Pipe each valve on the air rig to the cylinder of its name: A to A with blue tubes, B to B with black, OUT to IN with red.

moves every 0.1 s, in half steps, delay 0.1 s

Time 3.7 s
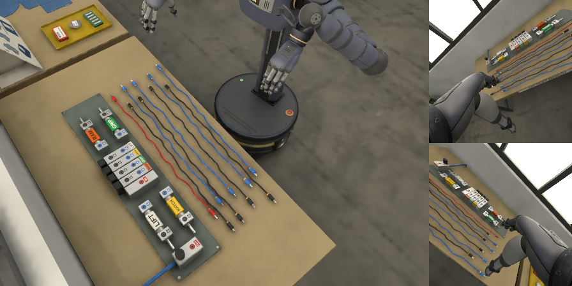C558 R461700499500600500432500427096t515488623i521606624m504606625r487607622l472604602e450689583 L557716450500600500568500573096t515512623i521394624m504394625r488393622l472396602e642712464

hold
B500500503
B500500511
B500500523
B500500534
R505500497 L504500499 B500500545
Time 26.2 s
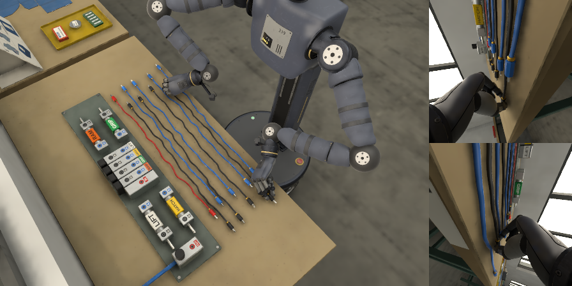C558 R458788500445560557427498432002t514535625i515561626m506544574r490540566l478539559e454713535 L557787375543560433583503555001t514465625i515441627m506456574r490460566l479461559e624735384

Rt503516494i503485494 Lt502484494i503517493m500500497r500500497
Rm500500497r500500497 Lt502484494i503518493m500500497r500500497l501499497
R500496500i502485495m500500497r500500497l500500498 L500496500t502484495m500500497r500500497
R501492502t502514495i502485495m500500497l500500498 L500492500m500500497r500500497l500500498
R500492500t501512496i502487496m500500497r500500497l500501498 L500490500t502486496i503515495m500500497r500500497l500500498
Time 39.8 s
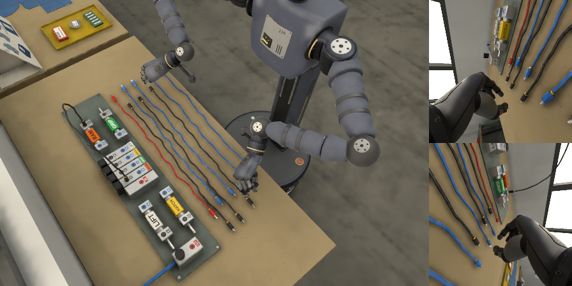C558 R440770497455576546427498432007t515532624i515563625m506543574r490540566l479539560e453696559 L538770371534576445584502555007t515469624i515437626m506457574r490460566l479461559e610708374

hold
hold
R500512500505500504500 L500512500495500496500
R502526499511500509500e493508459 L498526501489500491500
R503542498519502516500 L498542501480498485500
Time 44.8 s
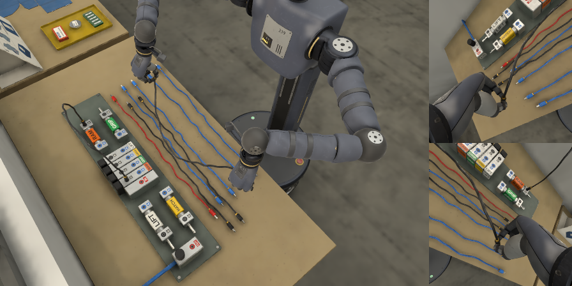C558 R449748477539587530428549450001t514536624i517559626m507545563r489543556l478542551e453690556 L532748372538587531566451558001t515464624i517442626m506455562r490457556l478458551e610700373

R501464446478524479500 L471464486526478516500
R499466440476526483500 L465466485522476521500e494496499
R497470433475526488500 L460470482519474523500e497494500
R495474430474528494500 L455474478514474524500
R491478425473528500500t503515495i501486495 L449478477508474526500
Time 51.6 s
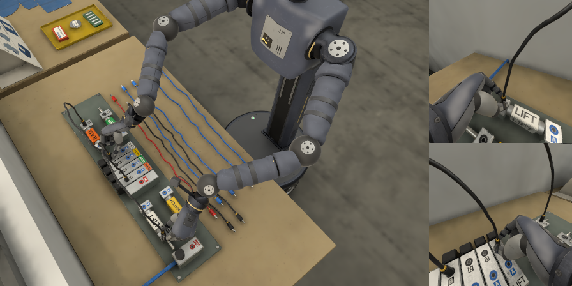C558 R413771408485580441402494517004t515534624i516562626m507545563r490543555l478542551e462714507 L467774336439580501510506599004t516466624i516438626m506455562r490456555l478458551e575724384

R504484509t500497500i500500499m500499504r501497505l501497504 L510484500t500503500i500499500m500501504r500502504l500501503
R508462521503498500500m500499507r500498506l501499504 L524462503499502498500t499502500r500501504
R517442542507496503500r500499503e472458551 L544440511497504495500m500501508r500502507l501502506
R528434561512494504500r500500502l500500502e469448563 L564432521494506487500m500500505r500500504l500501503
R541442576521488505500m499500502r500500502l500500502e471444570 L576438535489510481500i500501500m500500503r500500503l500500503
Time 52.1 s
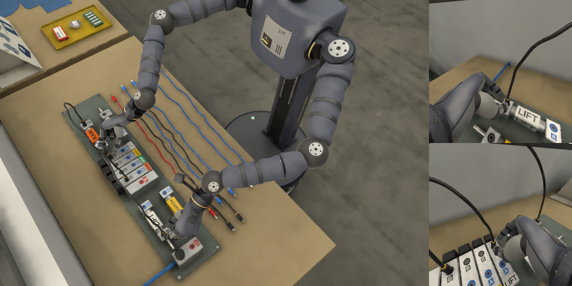C558 R415763414485581444401492515007t515531624i516563625m507543570r490540562l478540556e457707517 L474765338442581501511507599008t516469624i516436626m507457568r490459561l478460556e586719378

R549456583527484508500m499500502e476446571 L583450545487514475500m500500502r500500502l500500502
R550468585532484507500m500500502r500500502l500500502 L585462548485518472500t500500501m500500502r500500502e575460481
R549474583533484506500m500500502r500500502 L581468546485518472500m500500502
R541480576533482509500m500500502r500500502 L573476541485518472500m500500502r500501501l501500501
R534492569533482509500l501500501 L564486536485518469500m500500502r500501501
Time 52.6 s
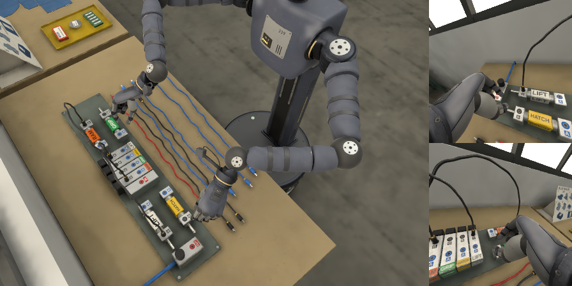C558 R428753436485592464401484499007t515531624i516563625m506543573r490540565l478539558e452694534 L496754349461592495527516595008t515470625i516437626m507457572r490458564l478460558e604710374

R523498560533482509500 L554494528485516469500m500500502
R515502553533482506500 L544500521484516470500r500501501l500501501
R508506546533482506500 L536506514485516472500
R501510543533484509500 L531510510485518472500
R496516539531484510500 L525514504484518470500e499486498
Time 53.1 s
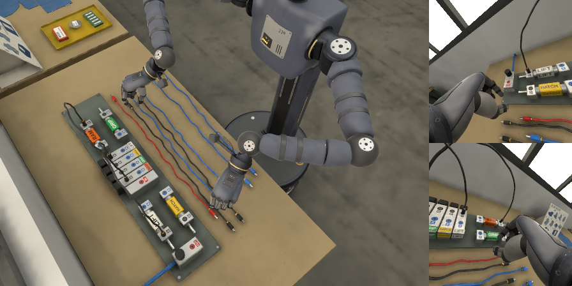C558 R432753452482598489405480477007t515531624i516563625m506543574r490540566l479539559e452690541 L510753354485598485545520587008t515470625i516437626m507457574r490460566l479461560e609707374

R493518535531482510500 L520516501484516470500
R487522531532482507500e502488499 L514520500485516472500
R485526528532484507500e501490494 L512524496485516472500
R483526524531484510500e500496490 L510526493485516472500
R481528525531482510500e500500490 L507528493485516472500
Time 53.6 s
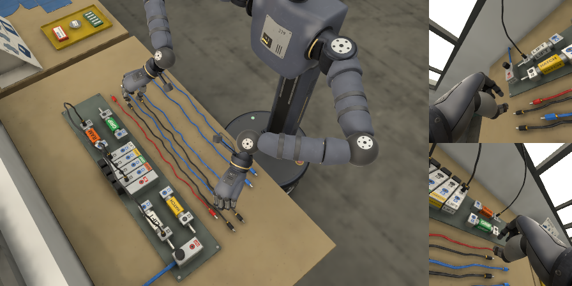C558 R429758461474595514412482457007t515531624i516563625m506543574r490540566l479539559e452688540 L515758353508595471563517576008t515470625i516437626m507457574r490460566l478461560e606705374

R478528525530482508500e501496492 L508530490483516473500
R478528525530484508500e501502487 L506530491483516473500
R480528524531484510500e501502487 L508528490483516473500
R480530524531484510500e500504490 L509528491485516472500
R482528523530484508500e498520497 L507528493486516473500
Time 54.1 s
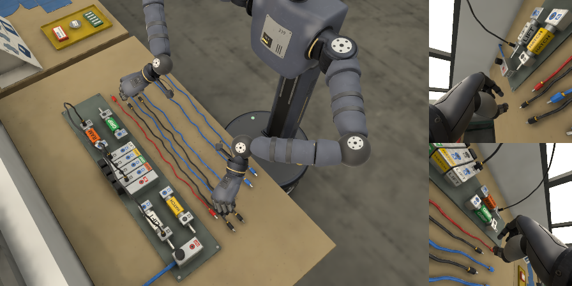C558 R423766469462585536421490439007t515531624i516563625m506543574r490540566l479539559e453688538 L518766350526585455577509563008t515470625i516437626m507457574r490460566l478461560e601707374

R485524520526486506500e497526502 L504522492487514478500
R489516515518490505500 L504516495490510485500
R494510509510494503500 L504512499496506491500
hold
R501502502 L502502499
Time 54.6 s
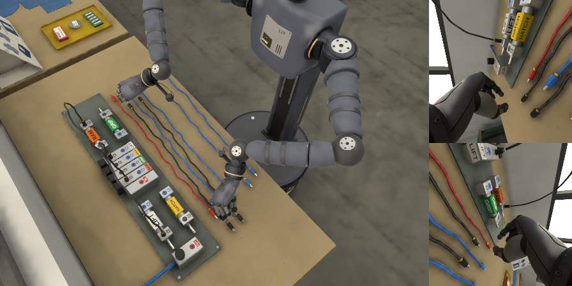C558 R420770473454576546428498431007t515531624i516563625m506543574r490540566l479539559e452692538 L519770348534577446584502555008t515470625i516437626m507457574r490460566l478461560e599707374

hold
hold
R500512500506500505500 L498512501492498496500
R502524499512500511500e500526473 L500526503487498492500
R503540498517502517500e501546463 L500542503481500487500
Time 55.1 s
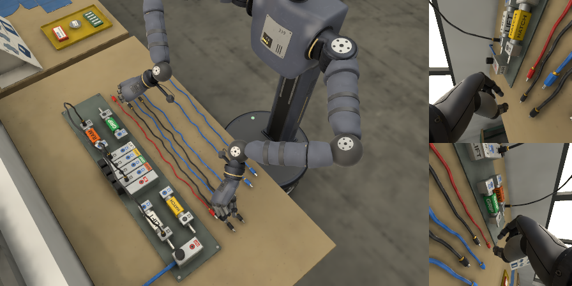C558 R420772473452573549428498431007t515531624i516563625m506543574r490540566l479539559e452694535 L519773348537573442583502555008t515470625i516437626m507457574r490460566l478461560e596708374

R503552498519502521500 L497550502477500484500
R504556499516500516500 L498554504480498485500
R502546499510500510500e508544473 L498546501487500492500
R501540502e506544491 L502540503493500497500
R501530502501500502500e504532495 L501530502
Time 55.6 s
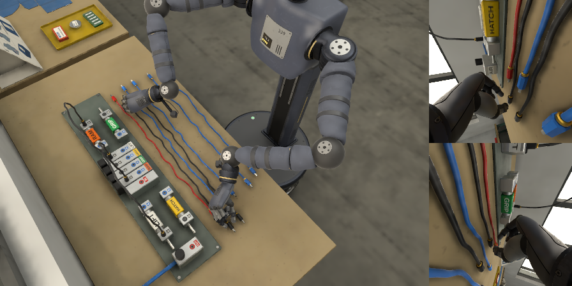C558 R420785473444560557427498432007t515531624i516563625m506543574r490540566l479539559e454707527 L519785349543560433583502556007t515470625i516437626m507457574r490460566l478461560e588716377

R501520502e503522500 L500520500
R500514500e502512499 L500514500
R500504500500500500500e500502497
Re500502500
R500502500t501506499i500495499 Lt501500500
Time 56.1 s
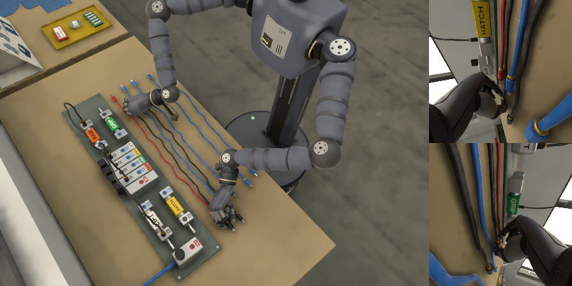C558 R420788473444560557427498431007t514531624i516563625m506543574r490540566l479539559e454709526 L519787349543560433583502556007t514469625i515437626m507457574r490460566l478461560e587718378

Rt502513497i501489497m500500497r500500497l500500498
Rt502510497i501491497 Lt501494500i500506500
Rt502506498i501494498m500500497r500500497l501500497
Rt501506498i501493498m500500497r500500497 Lt501494500i501507500
Rt501508498i501491498m500500497r500500497l501501498 Lt501494499i501509499
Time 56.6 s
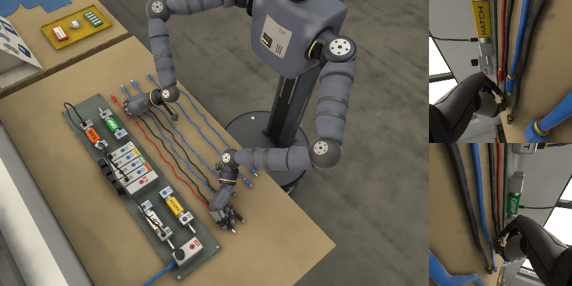C558 R420788473444560557427498431001t514536623i516560624m506543571r490540562l479540556e454710526 L519787349543560433583502556002t514465625i515439627m507457574r490460566l478461560e587718378

Rt502510497i502490497m500500497r500500497l500500498 Lt501495499i501507498
Rt502511496i502489496m500500497r500500497l500500498 Lt502490496i502513495m500500498r500500498l500499498
Rm500500497l500500498 Lt502484494i503518493m500500497r500500497l501500497
Rt502512496i502487496m500500497r500501497l500501498 Lt502483494i503518493m500500497l501499497
Rm500500497l500501498 Li503518493m500500497r500500497l501499497
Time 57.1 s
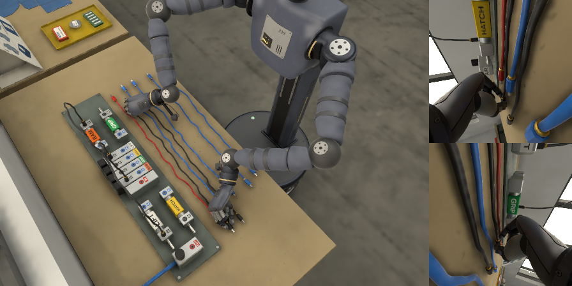C558 R420788473444560557427498431000t515536623i516559624m506544566r490540558l479540553e454709526 L519787348543560433583503556000t514464624i516441626m507456571r490460563l479461557e587718378

R500496500 L503496500m500500497r500500497
R500490500 L503492500m500500497l500500498
R500490500t501510497i501490496m500501499r499501499l500501499 L500490500t502486495i503515494m500500497r500500497l500500498
Rt501506499i501495498m500501499 Lt502491497i502510496m500500497l500500498
Rt501504499i501497499r499502500 Lt501492498i501509498m500500497r500499497l500499498
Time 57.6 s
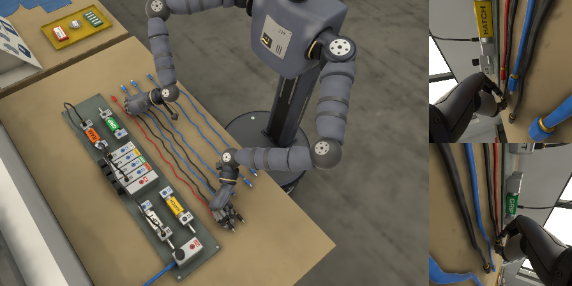C558 R420786473444560557427498431001t515535624i516559624m507544563r490541556l478542551e454709527 L519786349543560433583502556000t514465624i516442626m507456567r490460559l479460554e588717377

Li501508498m500500497
R500496500t501507498i501494498m500500501l500500501 L500496500t501489497i501510497m500499498r500499499l500499499
R500478500496500498500t501510497i501490497 L502480499504500502500t502485495i502515494r500498499
R500458503491502491500t501511496i501489496 L501460502509500506500m500499499l500499499e518472490
R500444507489504481500m500501499r500500499l501500499 L498444511520496508500i503515495
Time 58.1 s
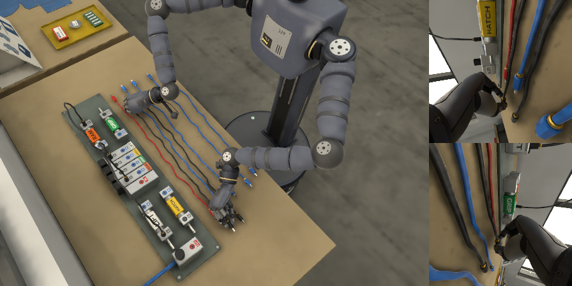C558 R420782473446563556427498432001t515536623i516559625m507544564r489543557l478542552e453706530 L519782349542563435583502556001t514465625i516442626m507455564r490458557l478459552e590715376

R502438513486508470500 L493436522532492507500t502485495r499499499
R503442518486510466500t501511497e492454555 L489440530538490505500t503483494i503516494
R503448518489512464500t501513496i502488496 L489448532538488502500t503485495i502515494m500500499
R502454516491512463500t501511497i502489497 L490454534537488501500
R502456516491512463500 L490456534537488501500
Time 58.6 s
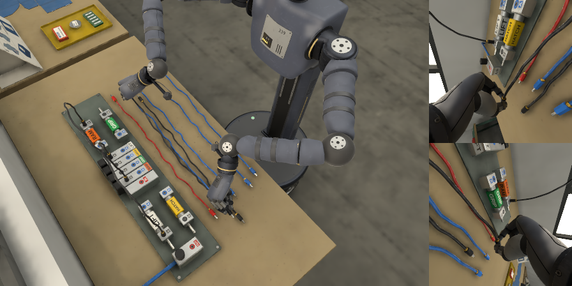C558 R422768477473581552423514438001t514536623i516559625m507545563r490543556l478542551e452696543 L517768357544581462578486561001t515464624i516442626m507455563r490457556l478458551e592707375

R503458518492512464500i502489496 L488458535537488501500
R504460519492514464500 L488460535539488500500
R502462520492514464500 L486462536539488500500
R501462519490512465500 L486462536537486501500e484480502
R500460517487514465500 L482462540536486502500e482484503
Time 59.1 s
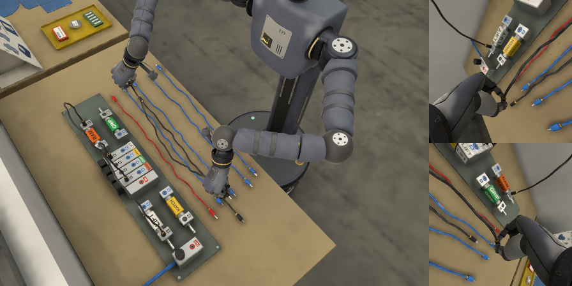C558 R424758482507589546424534445001t514536624i516559625m507545563r490543556l478542551e453692552 L514758368546589497571465561001t515464624i516442626m507455563r490457556l478458551e589702375

R499460516487516465500 L477460543535486505500
R498462514486516466500 L473462548535484507500
R496464512484516470500 L467462550533482509500
R495462511482518471500 L458462554530480511500
R491464509479520473500 L451464559528478515500
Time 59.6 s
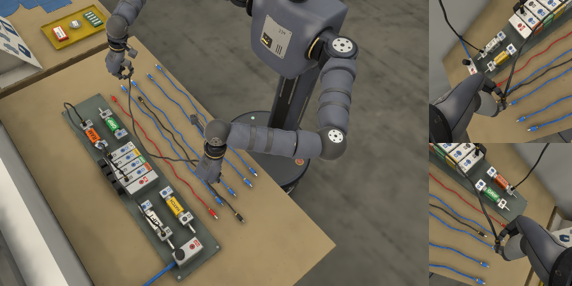C558 R424748485539587529428549450001t514536624i516559625m507545563r490543556l478542551e453692558 L505748382538588530565452559001t515464624i516442626m507455563r490457556l478458551e583701376

R489466505478522479500 L443466565524474517500
R488468501476524483500 L437468567521472519500e470496509
R487470495475524488500e507500527 L430470567515472521500
R484474492474526494500e506496525 L425472567510470525500
R481476487473526497500 L420478564506470525500
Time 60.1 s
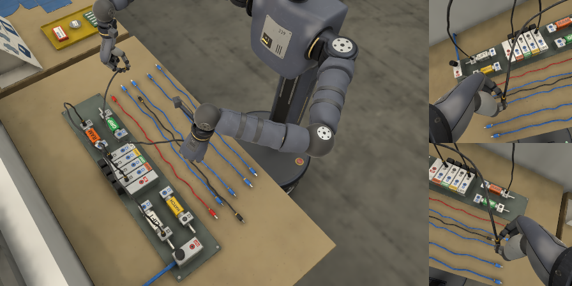C558 R421739483554584499425548455001t514536624i516559625m507545563r490543556l478542551e455692564 L487739401511585551558453566001t515464624i516442626m507455563r490457556l478458551e575701379

R480484485473526500500 L416482554503470525500t502483494i502516494
R476490480475526503500 L411486541498468526500t503485495i502515495
R472496478477524506500 L410492529496468525500
R468502471478524511500 L410500512492470523500t503482493i503518493
R467510467479524515500 L408506494489470522500t502479492i503521491
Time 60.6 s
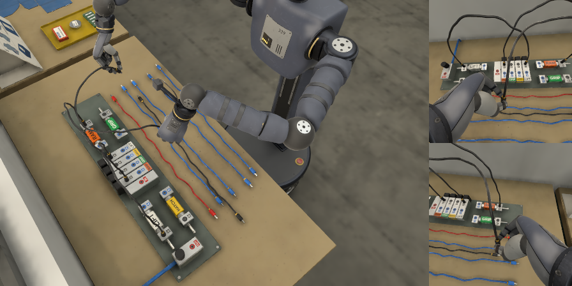C558 R414737476547582469414536464001t514536624i516559625m507545563r490543556l478542551e456694569 L462736410478585548546466582001t516464624i516442626m507455563r490457556l478458551e561702386

R464518462482522520500 L406514474483470522500t502477491i504524490
R458528458484520523500 L407522458479470519500t503474489i505526488
R457536457486518525500t503512496i502488496 L410530448478472518500t504472487i506529486e444506549
R459544456487518524500t503515494i502485494 L414538443475472517500t504471486i506530485e440508557
R462558460486520525500t503518493i503482493 L420552446475472517500e443520565
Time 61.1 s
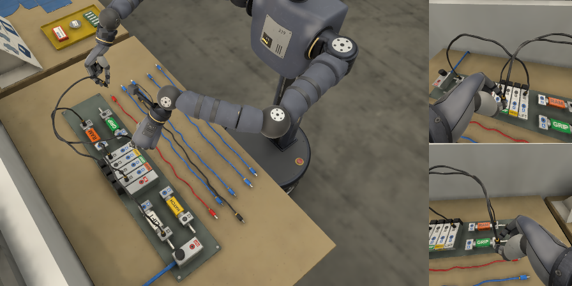C558 R402745465524583450404513477001t515536624i516559625m507545563r490543556l478542551e455698565 L436743399454585524527487595000t515463624i516442626m507455563r490457556l478458551e546704399

R469574466486518525500t502521492i503479491 L431570453477474519500t503471487e445536571
R481586477488514521500t503523490i504477489 L456584469480480517500e464546557
R492590489490510517500t504526489i505474488 L482590485485484513500e482550540
R498572497494506512500 L497572492490490510500
R500544500495504506500t503518493i504481492r500501499 L500546497495494506500t503474489i505527487l500500499
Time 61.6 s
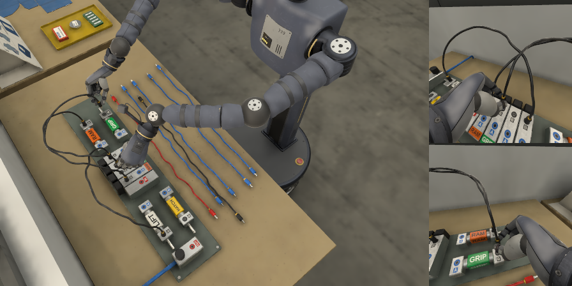C558 R397766459504580441401495487000t515537623i516558625m507545563r490543556l478542551e455709561 L426763392441581503512504599000t515463624i516442626m507455563r490457556l478458551e537715412

R500518500t502510497i502489496m500500499 L502520499t502482493i503520492r500499499
L503508500498498501500t502486495i503516494
hold
hold
hold
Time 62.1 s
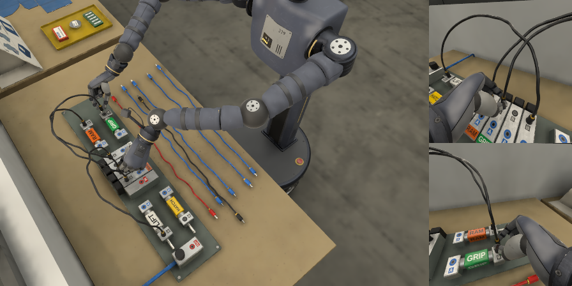C558 R397768459503579439401494488001t515536624i516559625m507545562r490543556l478542551e455711561 L426765391440580501510506599001t515464624i517442626m507455563r490456555l478458550e537716413

hold
hold
R502504499t502512496m500500501 L500502497i502517494
R503512498t502513495i502488495 L500508497t502484495i502518493
R503516498 L499514498
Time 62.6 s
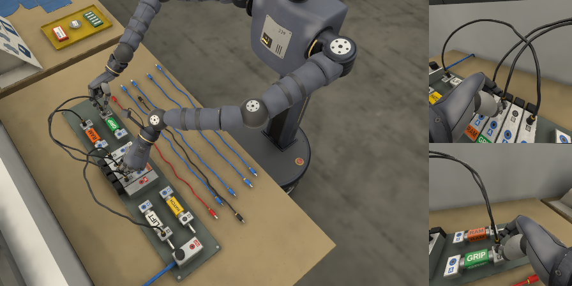C558 R397769459503580439401494488001t515536624i516559625m507545562r490543556l478542551e455712561 L426766391440580501510506599001t515464624i517442626m507455563r490456555l478458550e537717413

R502516499 L500518500
R500514500e499500496 L501518502t502482493i503520492
R501512502 L501514502t502483494i503518493
R500506500 Lt502482493i502520492
Lt502479492i501523490
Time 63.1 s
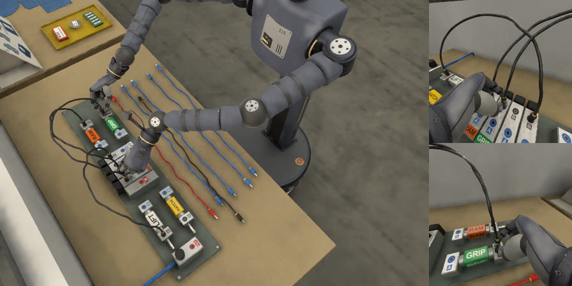C558 R397772459502579439401494488001t516536623i516559624m507545563r490543556l478542551e455713560 L426769392439580501510506599000t515464624i518442626m507455563r490456555l478458550e537718414

Lt503476490i503526488
Rt500514496i502485495 Lt503472488i505529486
R500504500t501517494i503482493 L500506497t504469486i506532484
R500506500501504502500t501521492i504478491 L502508499502496499500t504467484i507534482
R504510499501514502500t502524489i505475488 L501514502500486500500
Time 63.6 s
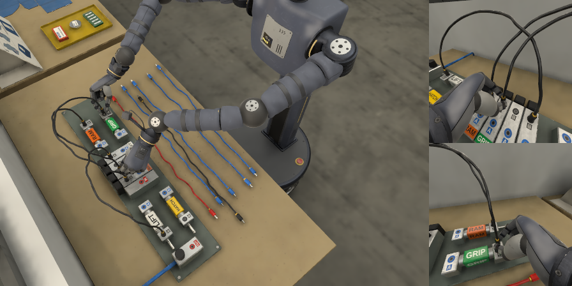C558 R397772459501579439401493489001t516536624i516558624m507545563r490543556l478542551e455713560 L426769391439580501509506599000t515463624i516442626m507455562r490456555l478458550e536718415

R504514499501520502500t502528487i505473486 L500516503499480498500
R502512499501516502500t503529486i506471485 L500514503499486498500
hold
hold
L499508498
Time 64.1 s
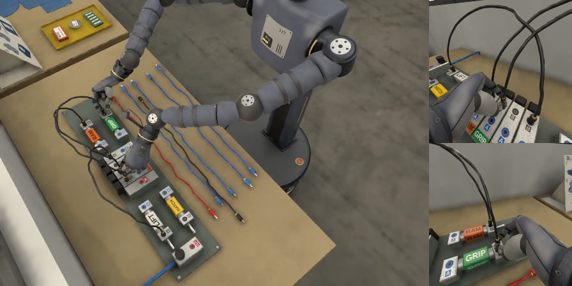C558 R398773459494579439400492499000t516537623i516558624m507545563r490543556l478542551e456716559 L426770392440579494500508600000t514463624i516442626m507455562r490456555l478458550e534719420

R500510500t503531485i506469483 Lt505464482i507537479
R500512500502506499500t503532483i507467481 L499510498t506463480i508538477
R502516499502510499500t503533483 L499514498500502500500t506462480
R502522496501512502500 L499520498497502500500i508539477
R500526497501512504500 L500528500
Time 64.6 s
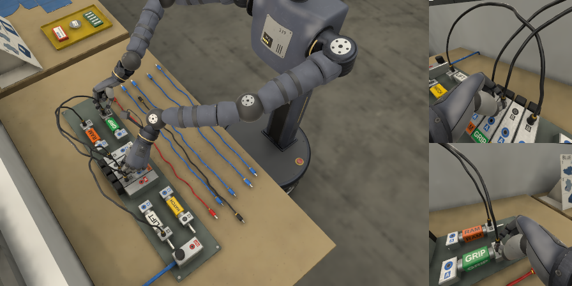C558 R398774459490579440400491505000t515537623i516558624m507545563r490543556l478542551e456718559 L426770392439579494501509600000t515463624i516442626m507455562r490456555l478458550e534719420

R502532499502512503500 L500534500498496497500
R499538498501512502500 L497540500498494497500
R498540497503508500500 L494544499
R499542498503506498500t504533482i507467482 L496538501500496497500
L497538500
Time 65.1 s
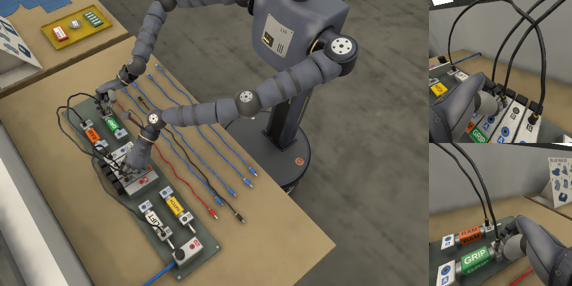C558 R398775459482578440402488514000t517538623i516559624m507545563r490543556l478542550e456721557 L426772392439578489498512599000t517462624i516441626m507455562r490456555l478458550e532721425

hold
L496538498502500496500
hold
hold
hold
